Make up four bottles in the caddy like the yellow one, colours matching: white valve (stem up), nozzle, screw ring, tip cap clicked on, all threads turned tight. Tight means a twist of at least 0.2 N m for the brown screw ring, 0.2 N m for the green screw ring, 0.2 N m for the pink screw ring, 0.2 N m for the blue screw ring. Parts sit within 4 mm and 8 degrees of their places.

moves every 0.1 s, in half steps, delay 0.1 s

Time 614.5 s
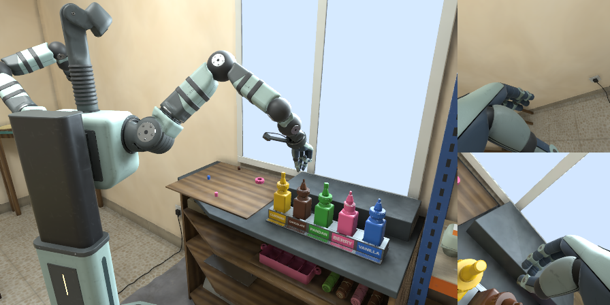C519 R561594494505600502563495577018t513525604i520555605m506555605r492534555e496508487 L338547599499600500490500401081t513510603i518411604m503411605r489410602e291511531

R482504607503474492500
R478508605503472492500i500501500
R473514601503472492500
R468520598503474492500
R464524596503474492500
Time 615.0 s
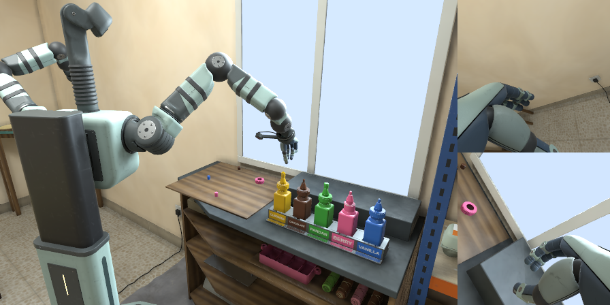C519 R556598522512599506542490590027t513520604i520559605m506560605r492533556e493509498 L338547599500600500490500401081t513510603i518411604m503411605r489410602e291511531

R458528596502474490500
R455532593502474490500
R453534590500474492500
R454534589499474490500
R454534589500474489500
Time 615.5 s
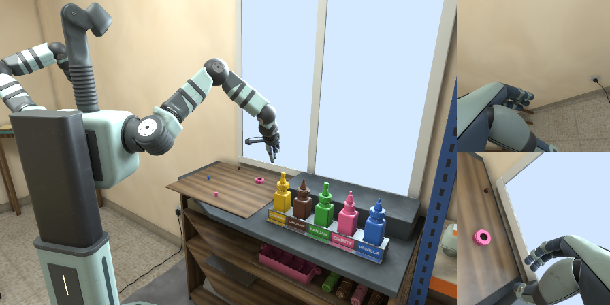C519 R544607548518598510517487598027t513519604i520559605m506560605r492533556e490515511 L338547600500600500490500401081t513510603i518411604m503411605r489410602e291511530

R453534590500474489500
R453534590499474490500
R454534589499474490500
R454534589500474489500
R454536589498474489500
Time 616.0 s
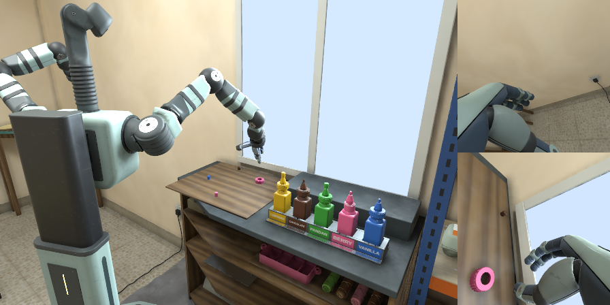C519 R532617573525596514492487599027t513519604i520559605m506560605r492533556e484524524 L338547600500600500490500401081t513510603i518411604m503411605r489410602e290511530

R453534590498474489500
R453534590498474489500
R454534589498476489500
R454534589498476489500
R457532580498476489500
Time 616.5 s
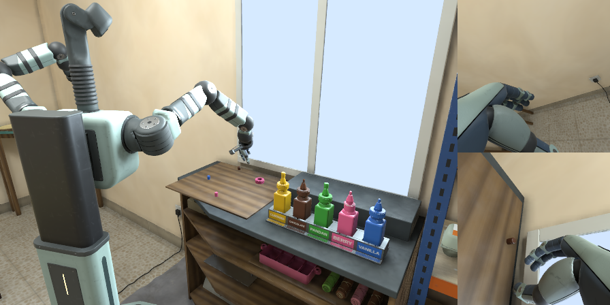C519 R520627598531593518467492594027t513519604i520559605m506560605r492533556e478537535 L338547600500600500490500401081t513510603i518411604m503411605r489410602e290511530

R462528571496474487500
R470522555496474487500
R477516540496476487500
R486508521499484490500
hold
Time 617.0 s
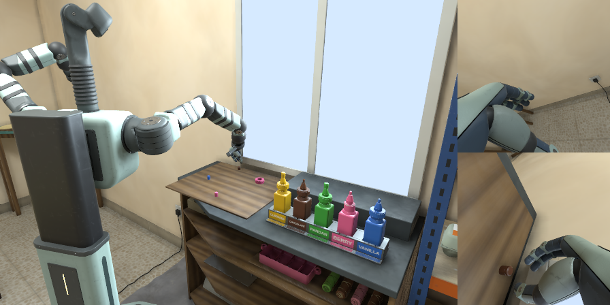C519 R512632612536591522449500586027t513519604i520559605m506560605r492533556e476547539 L338547600500600500490500401081t513510603i518411604m503411605r489410602e290511530

R500498497500498500500
hold
hold
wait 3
R503498497
hold
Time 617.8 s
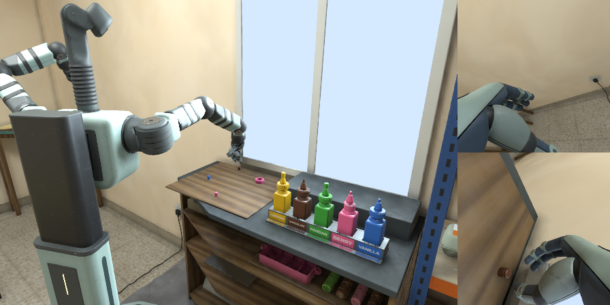C519 R512632613536590522447500585027t513519604i520559605m506560605r492533556e476548539 L338547600500600500490500401081t513510603i518411604m503411605r489410602e290511530

hold
R499512499
R500528500
R501534499
R501530499
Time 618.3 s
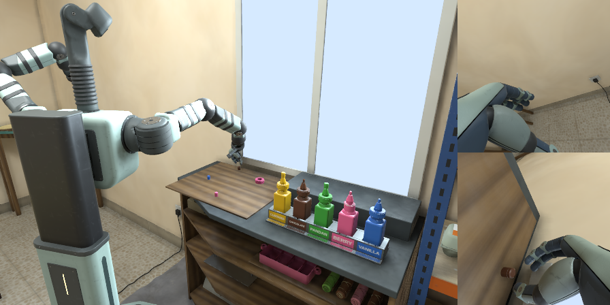C519 R513636613536591522447500585027t513519604i520559605m506560605r492533556e477553539 L338547600500600500490500401081t513510603i518411604m503411605r489410602e290511530

R499522499
R499514499
hold
hold
hold
